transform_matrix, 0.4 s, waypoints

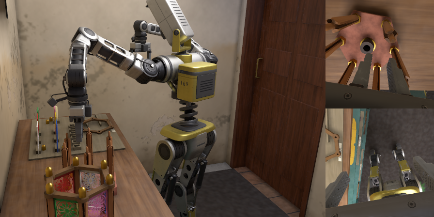R 341 9 331, 0 0 -100, 0 -100 0, 110. L -72 630 195, 0 0 -100, 81 -58 0, 27. Base. Camera -1016 1147 633, 68 -67 -30, -69 -72 3
right matrix: 1.000 0.001 0.000 0.341 0.001 -1.000 -0.001 0.009 0.000 0.001 -1.000 0.331; gripper: 0.110
left matrix: 0.583 0.812 -0.003 -0.072 0.812 -0.583 0.001 0.630 -0.001 -0.003 -1.000 0.195; gripper: 0.027
base: 0.000 0.000 0.000

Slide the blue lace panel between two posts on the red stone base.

right matrix: 1.000 0.001 -0.001 0.341 0.001 -1.000 0.000 0.009 -0.001 0.000 -1.000 0.331
left matrix: 0.313 0.950 0.005 -0.009 0.950 -0.313 -0.005 0.634 -0.004 0.006 -1.000 0.231
